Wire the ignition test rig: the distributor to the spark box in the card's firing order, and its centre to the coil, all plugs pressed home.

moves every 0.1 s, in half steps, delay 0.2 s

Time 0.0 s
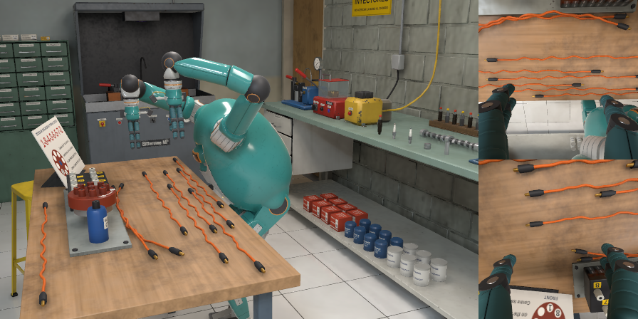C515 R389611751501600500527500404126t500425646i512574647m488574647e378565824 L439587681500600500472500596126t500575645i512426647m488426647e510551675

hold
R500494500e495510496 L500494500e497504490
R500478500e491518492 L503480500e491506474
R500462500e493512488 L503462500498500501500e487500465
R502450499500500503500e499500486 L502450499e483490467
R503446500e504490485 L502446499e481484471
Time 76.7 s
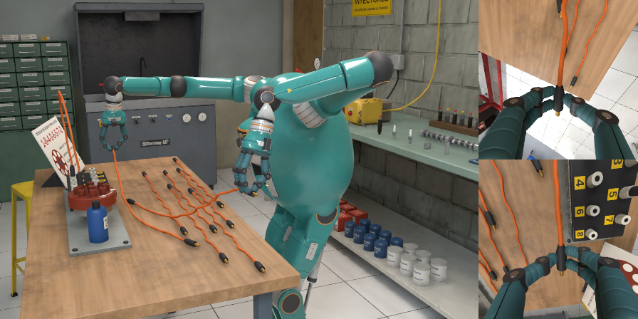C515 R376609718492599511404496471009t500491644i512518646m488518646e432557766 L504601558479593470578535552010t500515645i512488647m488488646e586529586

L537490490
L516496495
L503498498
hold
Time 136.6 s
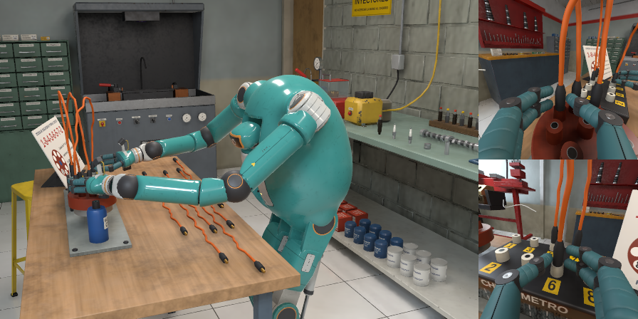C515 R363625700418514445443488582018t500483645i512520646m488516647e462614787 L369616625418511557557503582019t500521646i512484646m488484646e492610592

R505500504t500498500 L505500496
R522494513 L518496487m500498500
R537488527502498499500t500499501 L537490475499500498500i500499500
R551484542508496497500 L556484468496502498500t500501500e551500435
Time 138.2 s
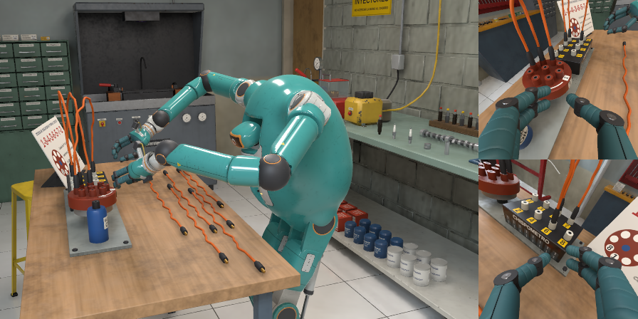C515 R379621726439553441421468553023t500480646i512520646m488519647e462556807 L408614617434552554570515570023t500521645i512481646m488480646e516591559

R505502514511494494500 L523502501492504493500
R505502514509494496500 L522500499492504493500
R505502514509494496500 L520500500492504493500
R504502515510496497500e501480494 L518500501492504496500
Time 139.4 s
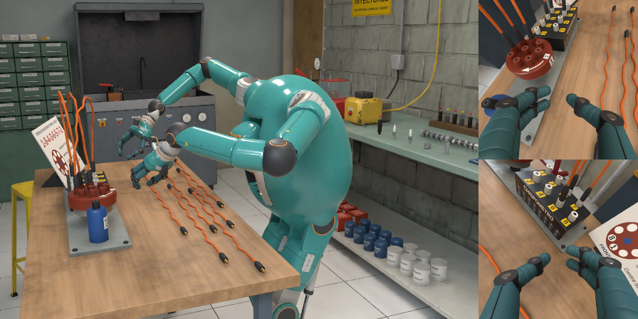C515 R383621738454573449412465531023t500480646i512520646m488519647e463541805 L424616615450574544579519558023t500521645i512481646m488480646e519580554

R511522544532482489500 L535528487473510480500
R512522543532482489500 L536528488471510481500
R512522543532484489500 L536528488471510481500
R513522545533484488500 L536528488473510480500
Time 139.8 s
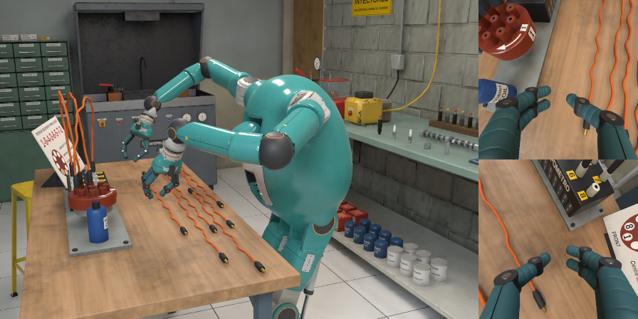C515 R386627748467587463406468509023t500480646i512520646m488519647e463541804 L433622612464588531586518548023t500521645i512481646m488480646e517576554

R514522542532482486500 L535530487473510480500
R514522542530482487500 L535530487471510481500
R512522543532482489500 L535530487471510481500
R514524542532482489500 L533528488471510481500
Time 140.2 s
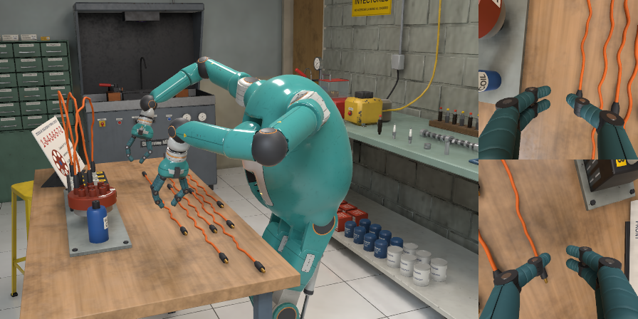C515 R389632758479596481403477490023t500480646i512520646m488519647e460541802 L441629609479597513591515538023t500521645i512481646m488480646e513574555

R514524542532484489500 L534528489473510480500
R511522539530484490500 L532526489474508482500
R510516530521488492500 L524520492480506487500
R507510520514492495500 L514510495488504491500
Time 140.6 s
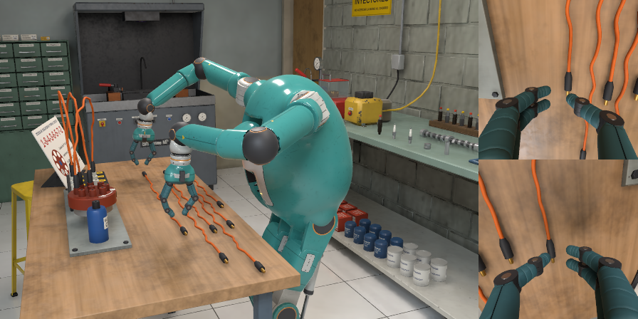C515 R392637768488599502404489473023t500480646i512520646m488519647e457542800 L449635606494600493596508528023t500521645i512481646m488480646e508573558

L508504497
hold
R500500500 L500502500500500500500
hold
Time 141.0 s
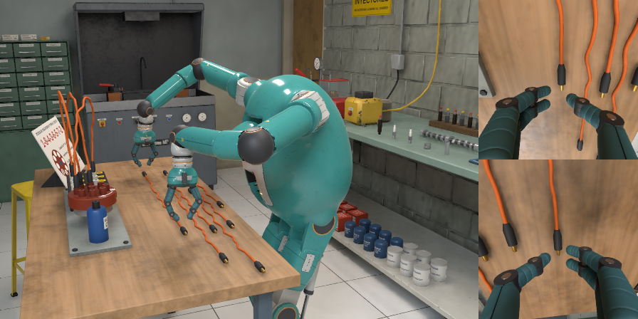C515 R393639772490599510406494467023t500480646i512520646m488519647e455542798 L452637605499599486597505526023t500521645i512481646m488480646e505574560

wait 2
R500496500 L501500502
hold
L501500502
R500500500502500499500
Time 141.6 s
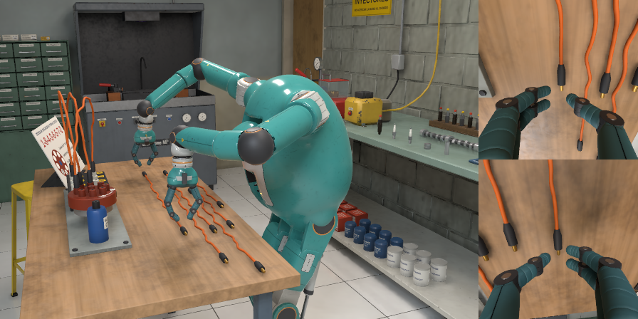C515 R393638772490599510406494467023t500480646i512520646m488519647e455542799 L452637605499599486597505526023t500521645i512481646m488480646e505574560

hold
hold
R501518492t500498500i500501500m500502500 L499522516500492500500t500501500i500498500m500499500
R503538483500498500500 L496544528500486500500
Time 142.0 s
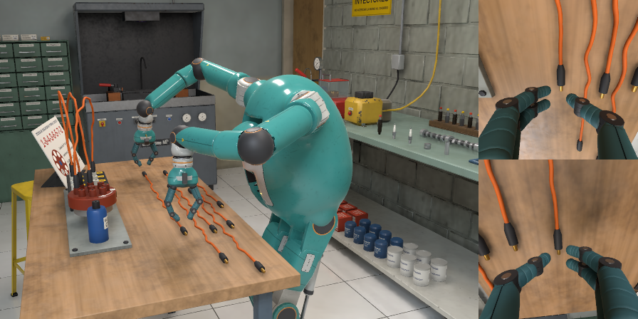C515 R393638772491599511406495467023t500480646i512520646m488519647e455542798 L452637605499599486597505526023t500521645i512481646m488480646e505574560

R502548486m500501500 L496552525500488500500
R498544491 L498546514501492502500
R500532497 L499534506e496512505
R502520499 L500520500
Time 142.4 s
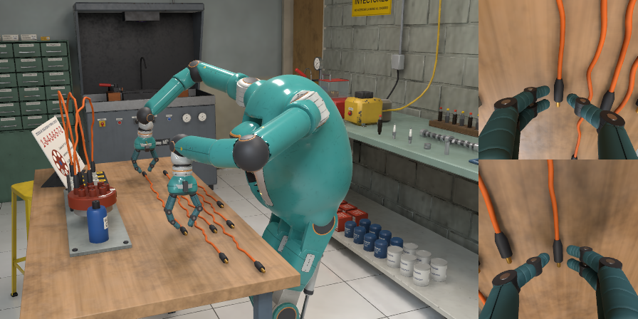C515 R394646770491599511406495466026t500478646i512521646m488521647e452544796 L452646609500599486594505533025t500522645i512479646m488480646e502579563

R500510500 L500508500
hold
Lt500501501
hold
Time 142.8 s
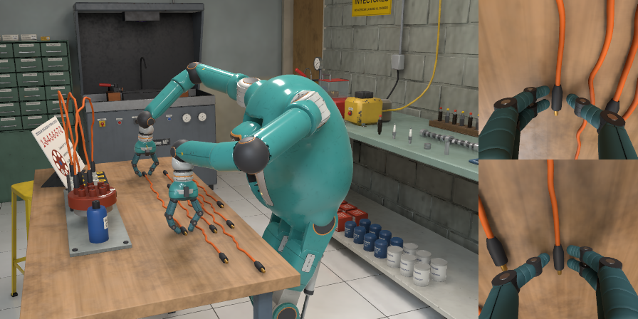C515 R394649769491599511406495466025t500479645i512521646m488521647e450546795 L452649610499599486594505534024t500521644i512479646m488480646e502581563

R499508498498500501500t500503500i500496500m500496500 Lt500498501i500504500m500503500
Rt500504500i500495500m500495500 Lt500497501m500504500
Rm500495500 Li500505500
Rt500504500i500495500m500495500 L496508498t500496500i500505500m500504500
Ri500495500m500495500 Lt500496500i500505500m500504500
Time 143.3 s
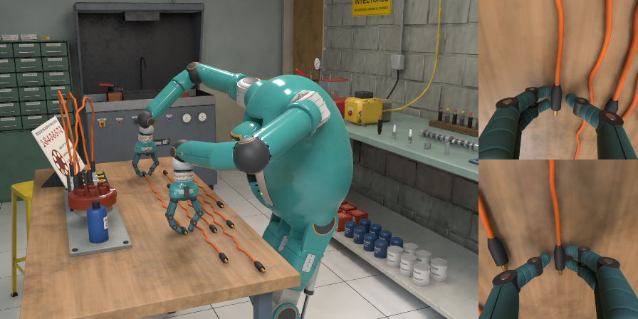C515 R394649769491599511406495466020t500480645i512517646m488517647e450546795 L452649610500599487594505534020t500519645i512482646m488482646e502581563

Rt500504500i500495500m500499500 Li500505500
Rt500504501i500495500m500501500 Lt500496500i500505500m500504500
Rt500499501i500495500 Lt500501500i500505500m500504500
Rt500504498i500496498m500494498 Li500501500m500504500
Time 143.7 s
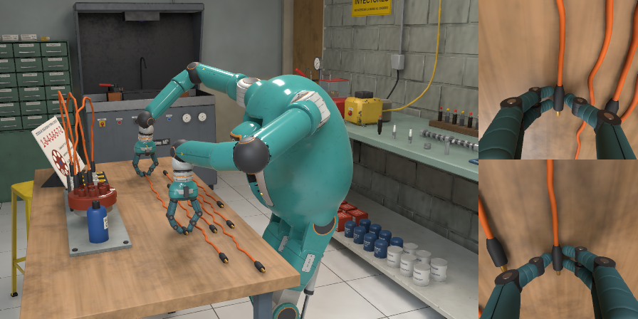C515 R394649769491599511406495466014t500482645i512514647m488514647e450546795 L452649610500599487594505534015t500518645i512486647m488486646e502581563

Rt500515493i500488494m500486495 Lt500490496i500508496m500506497
Rt500526487i500481491m500479491 Lt500478491i500515494m500513494
Rt500527486i500480490m500479490 Lt500470485i500521490m500519490
R500500500i500480490 L499502498t500472486
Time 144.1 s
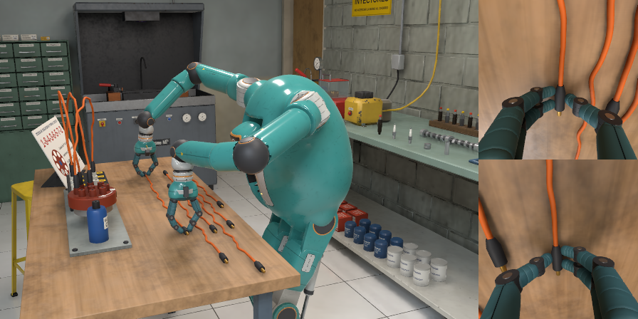C515 R394649769491599510406495466011t500484644i512512646m488512646e450546795 L452649610499599487594505534012t500517644i512488646m488489646e502581563

R502478496 L498478504
R503448490 L498450507t500474486i500521490m500519491
R504432489t500520490i500483493m500484493e520472510 L497434510t500479490i500517492m500515493
R508438491t500518492i500486494m500486494 L501438512t500482492i500515493m500513494
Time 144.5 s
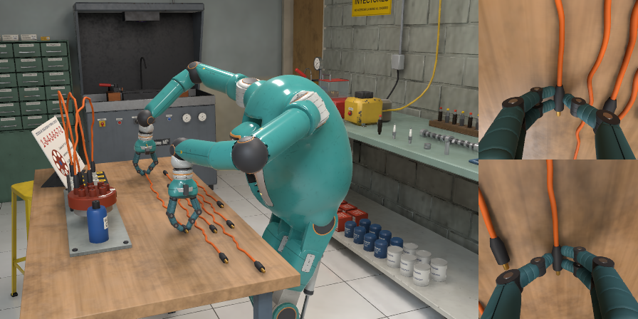C515 R394646769491599511406495466009t500485644i512512646m488511646e451546796 L451646611499599486594505534009t500515644i512488646m488489646e502580563

R504464495 L500462507499500498500
R500490497
hold
hold
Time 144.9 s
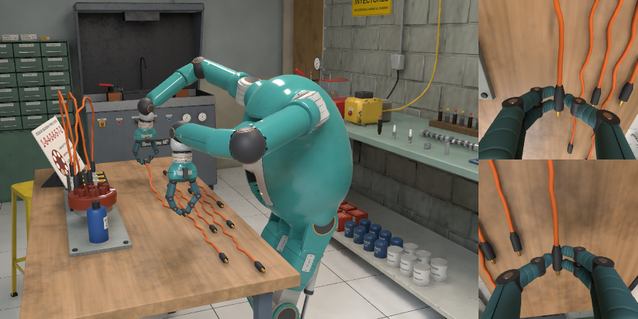C515 R395635767490599510406495466010t500484644i512512646m488511646e455541798 L451635612499599486594506534010t500515644i512488646m488488646e500574563

hold
hold
B496495500
B490488500
B484480500
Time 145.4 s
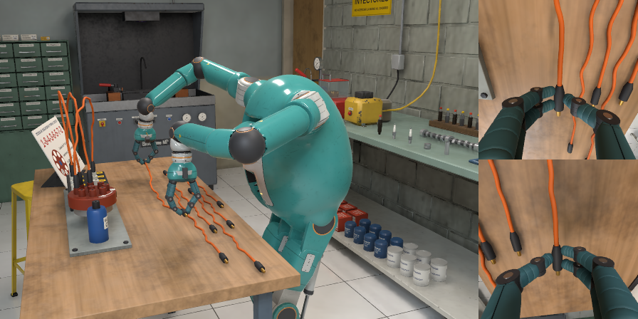C515 R395635767490599510406495466010t500484644i512512646m488511646e455541798 L451635612499599486594506534010t500515644i512488646m488488646e500574563

B480474500
B478471500
B478471499
B480474499
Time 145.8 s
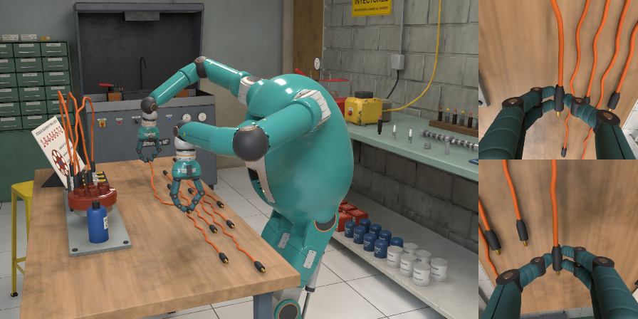C515 R398635776491599511406495466010t500484644i512512646m488511646e458541807 L454635621499599486594505534010t500515644i512488646m488488646e503574573

B485481500
B491489500
hold
hold
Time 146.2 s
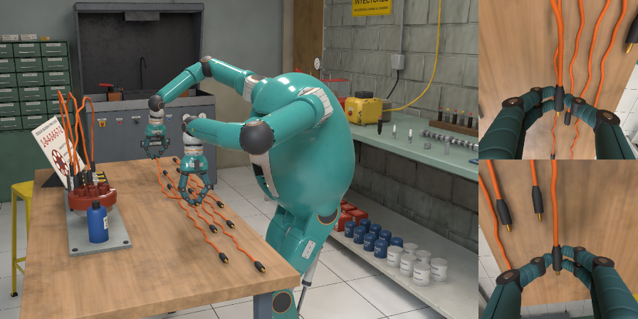C515 R403635791491599510406494466010t500484644i512512646m488511646e462541821 L459635636499599485594506534010t500515644i512488646m488488646e507574587

hold
hold
hold
hold
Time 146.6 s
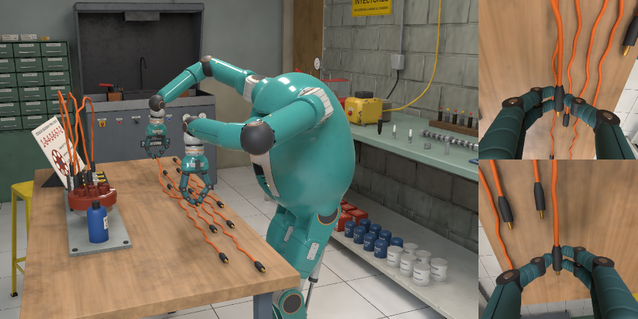C515 R403635791491599511406495466010t500484644i512512646m488511646e463541822 L459636636500599486594505534010t500515644i512488646m488488646e507574588

hold
R500490493496504501500 L498490497504498505500
R498476484491508502500 L496476491507494510500
R497458472485512504500 L494458485514490515500
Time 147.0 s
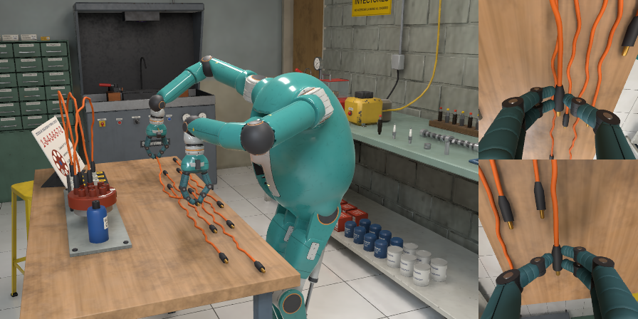C515 R403635791491599511406495466010t500484644i512512646m488511646e463541822 L459635636499599486594505534010t500515644i512488646m488488646e507574588

R497446462479516505500 L490446480520486520500
R496438458475520506500 L488436477522484523500
R495436456474522505500 L488436477522484526500
R495436456474522505500 L488434477522484526500
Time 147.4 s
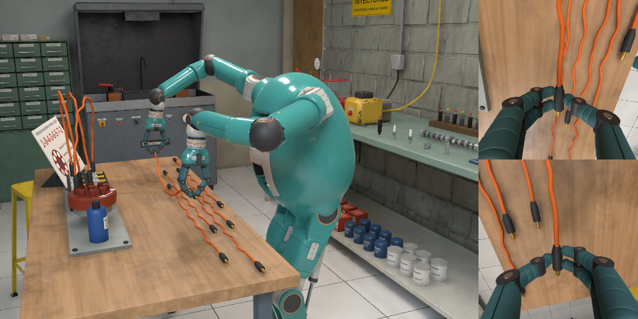C515 R402627785488599501404489476010t500484644i512512646m488511646e466539824 L457627634489599495590512542010t500515644i512488646m488488646e515571582

R496434454472520506500 L488434477523484525500
R496434454472520506500 L488436477523484525500
R494434455475522506500 L488436477523482525500
R494436455475522506500 L488434477523482525500
